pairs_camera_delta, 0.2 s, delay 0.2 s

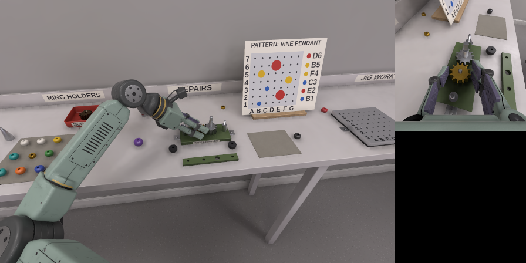R 1 -16 626, 70 31 64, 37 61 -70, 50. Camera 441, 0 -76 -66

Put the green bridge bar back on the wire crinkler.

position x=-4 y=-6 z=-8 rotation rx=+0.1 ry=+0.0 rz=+0.0 grip=+3
